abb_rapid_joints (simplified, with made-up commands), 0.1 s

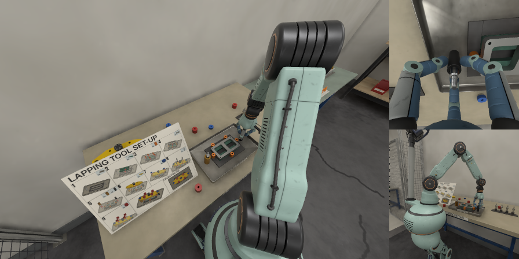R joints 49 30 113 9 33 -112, 285 -344 59, 0 0 -100, 56 83 0, 24, tips 0 -20 146, 17 10 147, -17 10 147. Torso joints 287. Base. Camera 35 166 694, 53 -37 -77, -57 -82 0
MoveAbsJ [48.6,29.6,113.0,9.5,33.0,-112.1], v10, fine, tool0;
g_MoveTo 24.0;
Set_thumb [0.0,-20.3,146.4];
Set_index [17.1,10.2,146.6];
Set_middle [-17.0,10.2,146.8];
Set_torso [287.1];
Set_base [0.0,0.0,0.0];

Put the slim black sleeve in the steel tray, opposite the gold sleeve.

g_MoveTo 38.5;
Set_thumb [0.0,-27.0,146.4];
Set_index [23.3,13.7,146.3];
Set_middle [-23.8,13.5,146.1];
Set_base [-0.1,-0.2,0.0];
